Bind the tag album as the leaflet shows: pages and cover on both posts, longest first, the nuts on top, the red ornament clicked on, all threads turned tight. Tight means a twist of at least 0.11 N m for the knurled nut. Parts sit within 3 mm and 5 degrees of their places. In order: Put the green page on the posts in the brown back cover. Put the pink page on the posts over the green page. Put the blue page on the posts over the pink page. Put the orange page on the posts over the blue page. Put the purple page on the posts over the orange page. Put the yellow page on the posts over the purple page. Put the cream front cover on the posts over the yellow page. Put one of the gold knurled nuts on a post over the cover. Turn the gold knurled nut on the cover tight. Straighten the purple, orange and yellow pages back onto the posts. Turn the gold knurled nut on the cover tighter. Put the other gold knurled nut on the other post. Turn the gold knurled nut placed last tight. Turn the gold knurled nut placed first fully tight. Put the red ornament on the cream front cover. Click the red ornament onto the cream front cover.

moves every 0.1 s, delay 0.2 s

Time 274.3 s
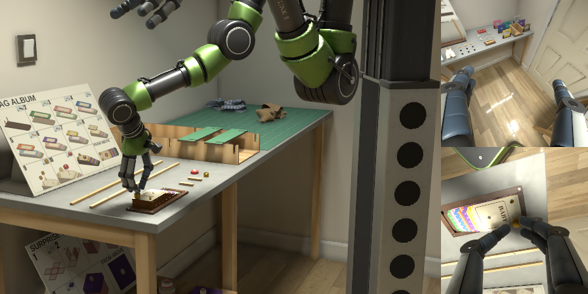C514 R445627636499600500447500415015t500484644i512516646m488517646e507533652 L465512502427556462453499588126t500575645i512426647m488426647e552545551

R501499501
hold
Rt500499500
hold
Ri500501500
R501502501t500503499i500499500m500498500
R500505500t500501500i500500501m500500501
R500508500t500504499i500498499m500498499
R500509500t500508497i500494498m500494498
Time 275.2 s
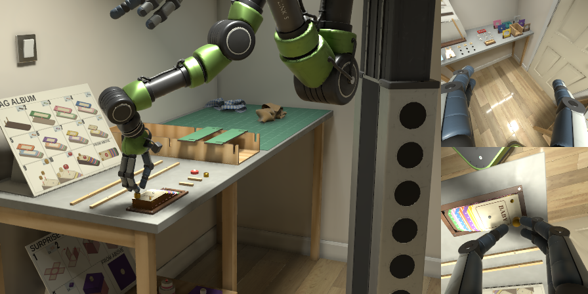C514 R444627636499600500447500415018t500482645i512517646m488517646e507533652 L465512502427556462453499588126t500575645i512426647m488426647e552545551

R501508501t500499501i500500501m500501500
R501507501i500501501m500502501
hold
hold
Ri500501500
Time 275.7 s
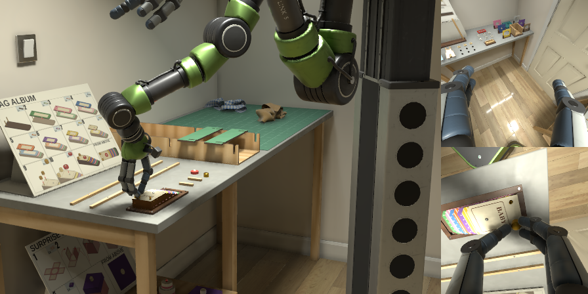C514 R444630636500600500447500415013t500485645i512515646m488515646e504531651 L465512502427557462453499588126t500575645i512426647m488426647e552545551

hold
hold
hold
Rt500505500i500495500m500495500
hold
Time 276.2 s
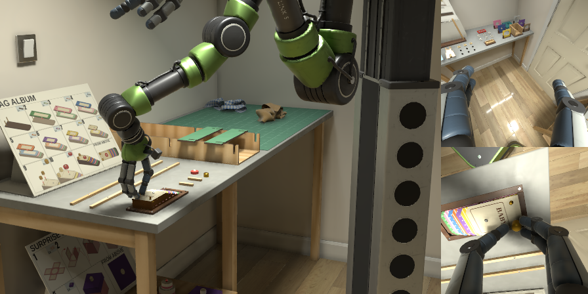C514 R444631636500600500447500415017t500482646i512516647m488516647e503531651 L465512502427556462453499588126t500575645i512426647m488426647e552545551

Rt500506500i500495500m500495500
Rt500506500i500500499m500495500
Rt500502499i500498499m500499499
Rt500504497i500495498m500497498
Rt500504497
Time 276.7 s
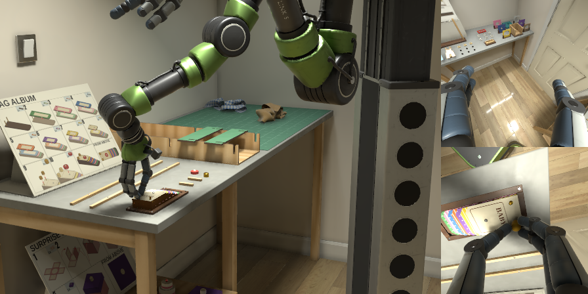C514 R444631636500600500447500415009t500487646i512514647m488512647e503531651 L465512502427557462453499588126t500575645i512426647m488426647e552545551

Rm500497499
Rt500503499i500496499
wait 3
R501500501500501500500t500507497i500494498m500494498
R501501500500503500500t500512495i500490496m500491496
R501501500500507500500t500514494i500488496m500489496
R501501501500512500500t500514494i500489496m500490496
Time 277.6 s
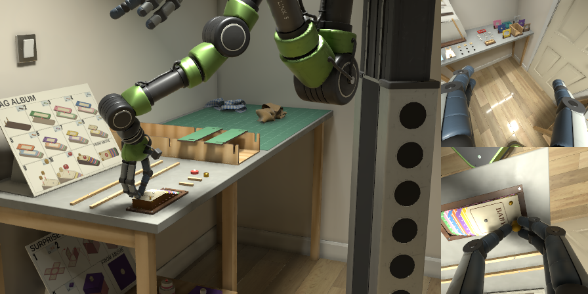C514 R444631636499600500446500416008t500487645i512513647m488512646e503531651 L465512502427556462453499588126t500575645i512426647m488426647e552545551

R501501501500519500500t500515494i500489496m500490496
R501501501499525500500t500516492i500488495m500489495
R501501501499531500500m500488495
R501501501499535500500t500516492i500488495
R501501500500536500500
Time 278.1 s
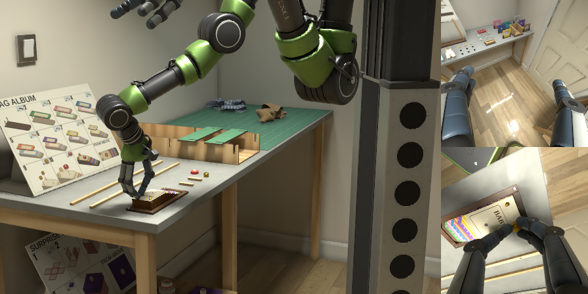C514 R444631636499600500432500427005t500489644i512511646m488510646e500528650 L465512502427556462453499588126t500575645i512426647m488426647e552545551

R501500500500533500500
R501500501500527500500
R501500501500520500500
hold
hold
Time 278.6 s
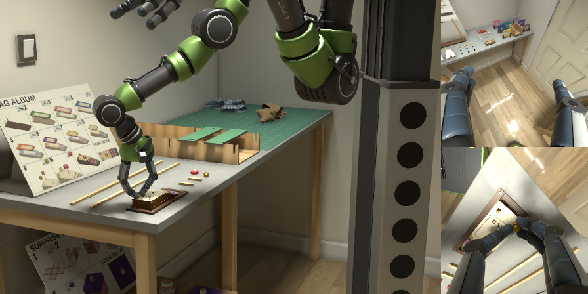C514 R445631636499600500407499463004t500489644i512511646m488510646e495526652 L465512502427556462453499588126t500575645i512426647m488426647e552545551

hold
R501500501500502500500
hold
hold
R501500501499502500500
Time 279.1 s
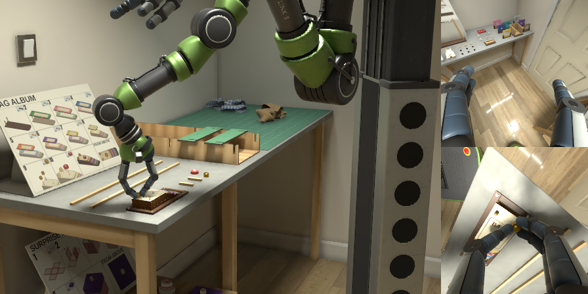C514 R445631636500600500404500472004t500489644i512511646m488510646e495526653 L465512502427556462453499588126t500575645i512426647m488426647e552545551

R501500501499504500500
R501500501500508500500
R501500501500514500500
R501500501500521501500
R501500501500527501500
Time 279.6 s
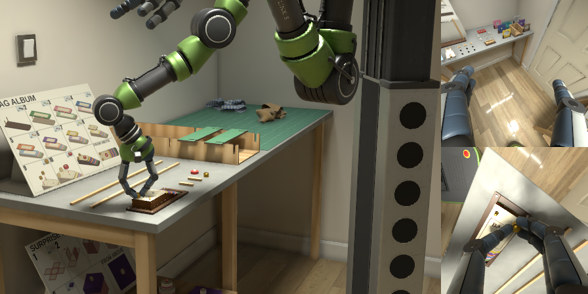C514 R445631636500600500403500477005t500489644i512510646m488511646e495526654 L465512502427556462453499588126t500575645i512426647m488426647e552545551

R501501501500531500500
R501501501499531500500i500490496m500486494
R501501501499527500500
R502501502499521500500i500493497m500484493
R502501502500513500500
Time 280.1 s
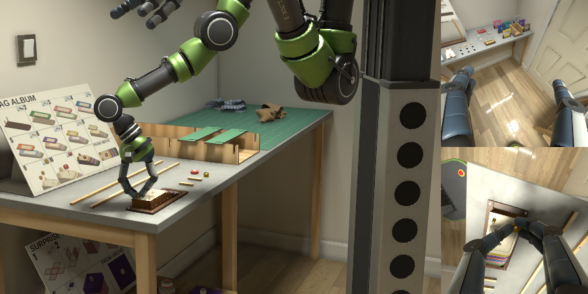C514 R444631635499600500400499509003t500489644i512508645m488512646e497528656 L465512502427556462453499588126t500575645i512426647m488426647e552545551

hold
R502501503t500515493i500497498
hold
hold
R502500503t500508497i500499500m500491497
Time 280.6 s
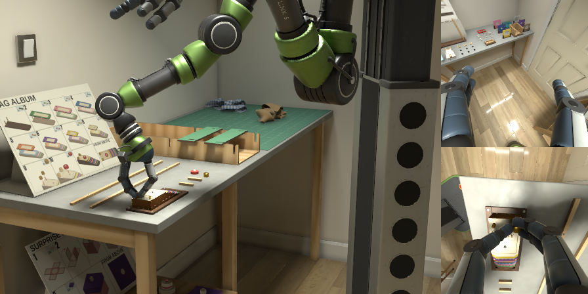C514 R444631635499600500404499527002t500490644i512505644m488513646e499530658 L465512502427557462453499588126t500575645i512426647m488426647e552545551

R502499503t500499500i500500501m500499500
R502498503t500498500i500501500m500501500
R502497503t500497500i500503500m500502500
R502490503t500497500i500504500m500503500
R503483505t500493500i500511501m500506499
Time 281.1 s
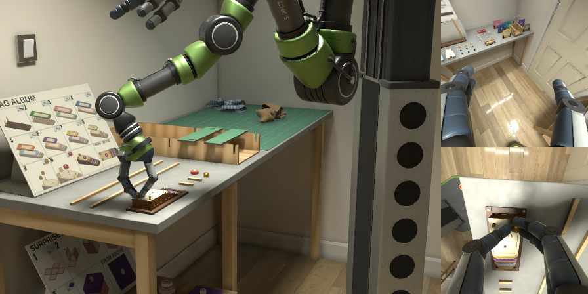C514 R444631635499600500404499528006t500487644i512506644m488515647e500530658 L465512502427557462453499588126t500575645i512426647m488426647e552545551

R510480516499495503500t500493501i500514502
R518481529499490507500m500503500
R530486547499483511500i500506501
R538490560499477513500i500502501
R543494569500473512500
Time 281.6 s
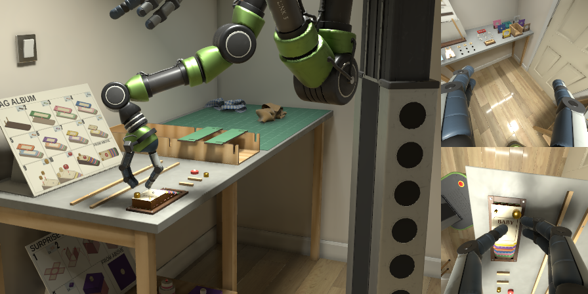C514 R447625641495600499403495522023t500480645i512519646m488520646e509536662 L465512502427557462453499588126t500575645i512426647m488426647e552545551

R545498573502471511500
R545501574503470508500t500499500
R545503574505470505500
R544505574506470501500
R544507574507470498500
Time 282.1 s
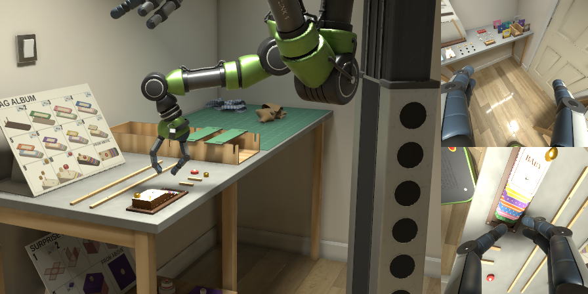C514 R463624667481598494403480485024t500479645i512521646m488520647e538545671 L465512502427556462453499588126t500575645i512426647m488426647e552545551

R544509573508471494500
R543510572508472492500
R539511565508475490500
R533512556507479489500
R526513543505484490500
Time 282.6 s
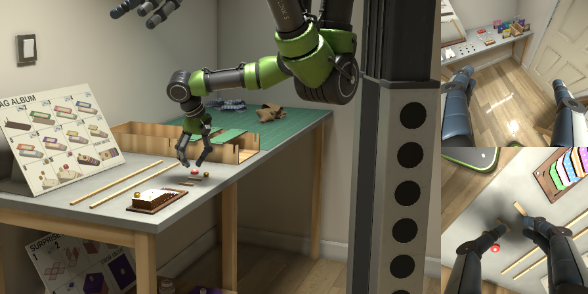C514 R479627696487599495416486448025t500478645i512521646m488520647e552546671 L465512502427556462453499588126t500575645i512426647m488426647e552545551

R519512531504489492500
R512510519503493495500
R507508511502496497500
hold
hold
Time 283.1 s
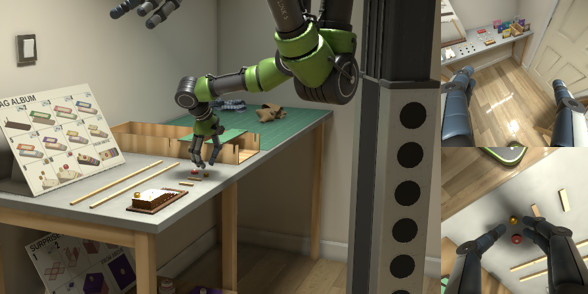C514 R488631711498600499426498433025t500478645i512521646m488520647e552546671 L465512502427557462453499588126t500575645i512426647m488426647e552545551

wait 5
R500500500
hold
hold
R501500500
hold
hold
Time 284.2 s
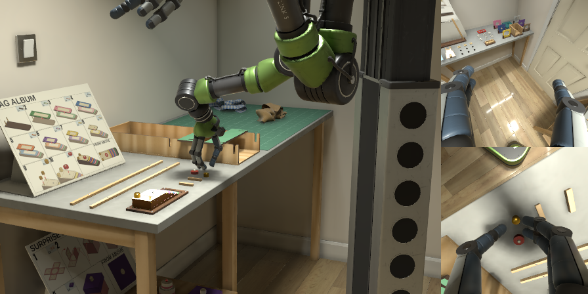C514 R488632711499600500427499432025t500478645i512521646m488520647e551546671 L465512502427556462453499588126t500575645i512426647m488426647e552545551

R501507500
R500513500
R500517500
R500517500
R501513500
R501509500
hold
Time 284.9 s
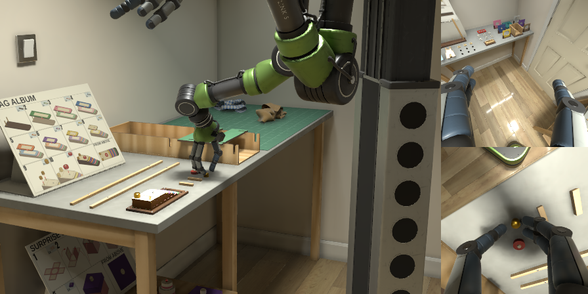C514 R488637711500600500427499432025t500478645i512521646m488520647e549546672 L465512502427556462453499588126t500575645i512426647m488426647e552545551

hold
hold
hold
Rt500503500i500496500m500496500
Rt500504500m500495500
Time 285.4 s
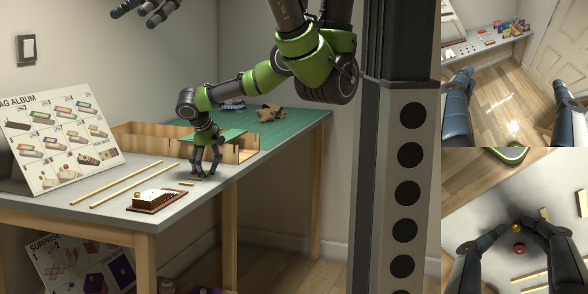C514 R488639711499600500427499432025t500478645i512521646m488520647e548546672 L465512502427556462453499588126t500575645i512426647m488426647e552545551

Ri500495500
Rt500504500i500495500m500495500
Rt500504500i500495500m500495500
Ri500495500m500495500
Rt500504500i500495500m500495500
Rt500504500i500495500m500495500
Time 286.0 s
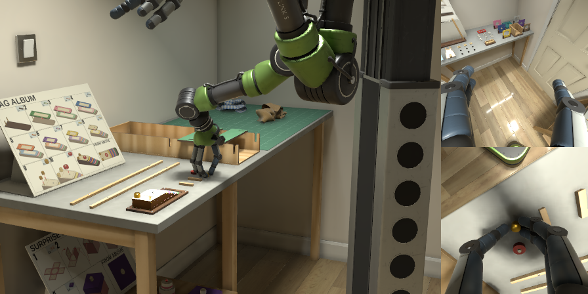C514 R488639711499600500427499432014t500483645i512514647m488514647e548546672 L465512502427556462453499588126t500575645i512426647m488426647e552545551

Rt500499500i500499500m500495500
Rt500502499i500498499m500498499
Rt500505498i500496498m500496498
Rm500497498
Rt500506498
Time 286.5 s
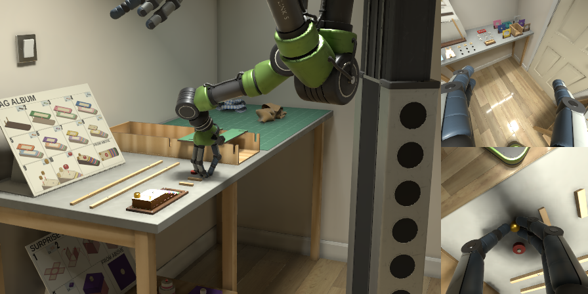C514 R488639711499600500427499432010t500484645i512511647m488511647e548546672 L465512502427556462453499588126t500575645i512426647m488426647e552545551

Rm500496499
hold
hold
R501497500
R501494499
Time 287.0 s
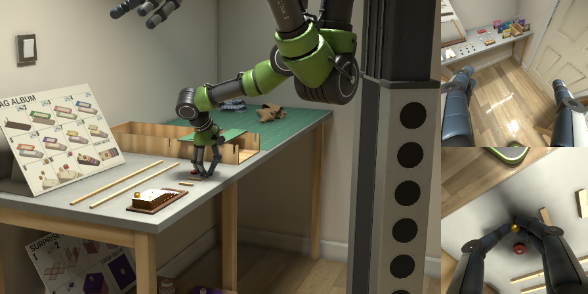C514 R488639711499600500427499432008t500486645i512510646m488511647e548546672 L465512502427556462453499588126t500575645i512426647m488426647e552545551

R499489496500496500500
R496485491500491500500
R492483480500482500500
R488482469500472500500
R483483455500460500500
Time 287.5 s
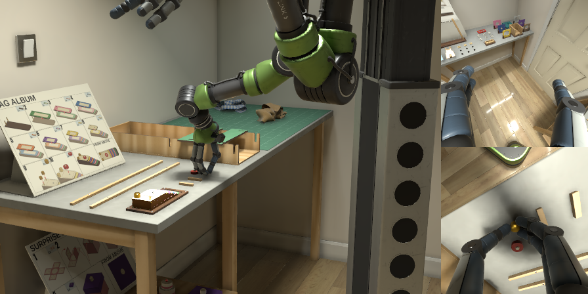C514 R488636710499600500429499429008t500486645i512510646m488511647e550546671 L465512502427556462453499588126t500575645i512426647m488426647e552545551

R478483445500451500500
R476485439500445500500
R475486436500442500500
R474488435500441500500
R474490435499441501500
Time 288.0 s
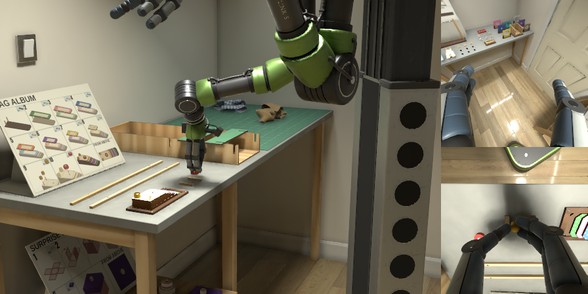C514 R480630693500600500475500403008t500486645i512510646m488511647e557546671 L465512502427556461453499588126t500575645i512426647m488426647e552545551

R474491435499441501500
R474493435499441501500
R474493434499441500500
R474494434499440500500
R473495435499440500500
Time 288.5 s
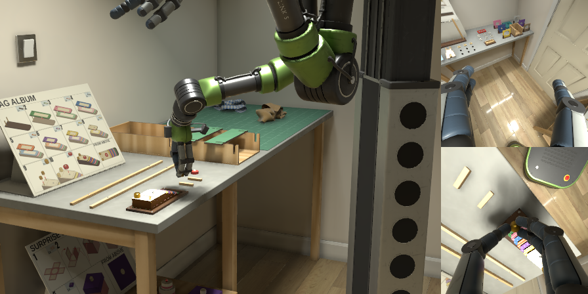C514 R470626667500600501553500415008t500486645i512510646m488511647e559545673 L465512502427557462453499588126t500575645i512426647m488426647e552545551

R473496436499442501500
R476498442499447501500
R479500450499454501500
R483501461498464501500
R487502471498474501500
